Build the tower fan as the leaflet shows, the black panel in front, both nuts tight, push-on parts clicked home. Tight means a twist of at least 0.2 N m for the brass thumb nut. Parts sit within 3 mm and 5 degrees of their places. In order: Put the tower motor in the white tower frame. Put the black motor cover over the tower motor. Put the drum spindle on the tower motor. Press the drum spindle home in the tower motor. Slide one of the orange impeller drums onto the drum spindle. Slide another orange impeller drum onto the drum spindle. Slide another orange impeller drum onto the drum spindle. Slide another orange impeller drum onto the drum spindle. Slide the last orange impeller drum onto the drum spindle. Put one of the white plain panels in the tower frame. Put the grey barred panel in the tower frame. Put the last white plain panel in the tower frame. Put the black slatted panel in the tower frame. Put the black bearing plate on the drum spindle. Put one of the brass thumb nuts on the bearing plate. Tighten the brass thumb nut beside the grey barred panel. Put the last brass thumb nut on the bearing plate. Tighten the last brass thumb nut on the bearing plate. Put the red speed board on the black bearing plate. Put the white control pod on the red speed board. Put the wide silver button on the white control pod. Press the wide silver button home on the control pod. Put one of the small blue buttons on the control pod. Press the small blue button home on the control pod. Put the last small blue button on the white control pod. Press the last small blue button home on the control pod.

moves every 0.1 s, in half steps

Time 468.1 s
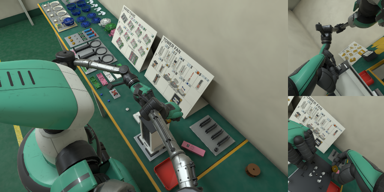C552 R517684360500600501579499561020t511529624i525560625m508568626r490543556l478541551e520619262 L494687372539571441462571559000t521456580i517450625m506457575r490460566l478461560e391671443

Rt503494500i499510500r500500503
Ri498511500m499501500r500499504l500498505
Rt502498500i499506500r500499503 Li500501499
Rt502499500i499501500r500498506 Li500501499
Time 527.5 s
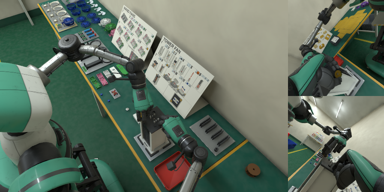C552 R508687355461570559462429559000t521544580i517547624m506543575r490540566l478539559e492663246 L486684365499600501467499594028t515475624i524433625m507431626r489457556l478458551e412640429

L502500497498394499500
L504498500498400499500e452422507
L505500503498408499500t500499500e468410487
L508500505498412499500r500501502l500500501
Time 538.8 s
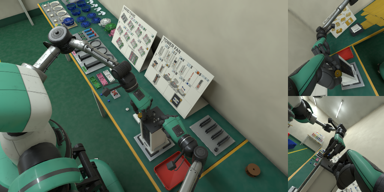C552 R508686355461570559462429559000t521544580i518545623m506543575r490540566l478539559e492663246 L487684366499600500422499562027t515475625i525434625m507431625r490458556l478458551e404631432

L506498502500412500500m500502500
L506498502500412500500t501498499e499424464
L507498504501408498500t501497499
L504500500501402498500
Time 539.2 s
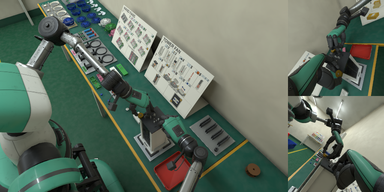C552 R508686355461570559462429559000t521544580i518545623m506543575r490540566l478539559e492663246 L487684366499600499400499500026t516475624i525434625m507433625r490458556l478458551e403615425

L503500499500396500500e542452432
Ri502490495 L501500498500392500500t502496499
L499500497502392501500e555470414
L499502494502392501500
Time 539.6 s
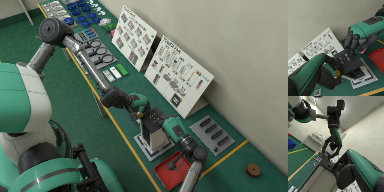C552 R508687355461570559462429559000t521544580i518546623m506543575r490540566l478539559e492663246 L487684366500600498429499429024t517472623i525434625m507433625r490458556l478458551e412607410

Ri502490495 L499502497502398501500t501497500
L500504500502414501500t500500501i500499500r500500501l500500501e545508434
Ri502490496 L502504501502436501500t499503501i499498500r500500503l500502504e535516456
R501512498i501490496 L502504501501466503500t498504501i499498500m500499501r500501503l500501503
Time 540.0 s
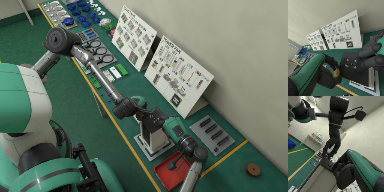C552 R508687355461570559462429559000t521544580i519547624m506543575r490540566l478539559e492663246 L487685366501600499478499402025t517472624i524433625m507433625r490458558l478460553e422609398

Ri501489495 Lm500499500r500501507l501501505
Ri503487494 Li500499500r500501505
Lr500500504l500500503
Ri504486494 L503500499502502501500t499495500i500505500m500504500r500500503l500501503
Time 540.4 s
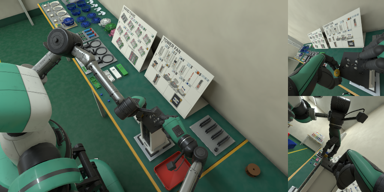C552 R508687355461570559462429559000t521544580i517546624m506543575r490540566l478539559e492663246 L487685366500600499480499402028t515474625i524432626m507432625r490459564l478460558e423610397

L503498499502508501500t500494500
Ri503489495 L503496499503514502500t500494500i500506500m500504501
R503512499 L500498500502520501500t500495500i500506500m500499500
Ri503489495 L501500498500530500500t500500499i500506500
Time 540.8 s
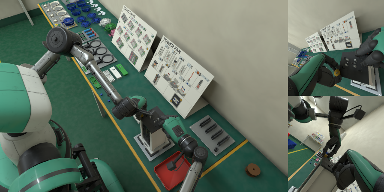C552 R508686355461570559462429559000t521543580i518545623m506543575r490540566l478539559e492663246 L487684366500600500468500405018t516469625i524438626m507434626r490460566l478461560e422609398

L503498499500542500500t500496499i499502499m500504499
Ri502490495 L501498498500554500500t500485495i498506497m499509497r500500498l501500498
L500500500500558500500t502475491i498511495m499513495r500500497
Ri502491496 L502500501500558500500t502471488i498514494m499514494l501500497e466496545
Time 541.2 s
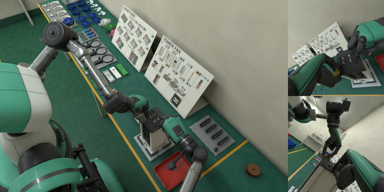C552 R508686355461570559462429559000t521543581i518545623m506543575r490540566l478539559e492663246 L487684366500600500434500425014t517467624i524439625m506437625r490460564l479461558e417609406

L501498503500558500500i498514495r500500497
R501512498i501492496 L502498504501560498500t500473489r500500497l501500497
L502498504501560498500t498474489r500500497
Ri501492496 L504498505500558500500t497474489i497511496r500500497l500500498e465512544
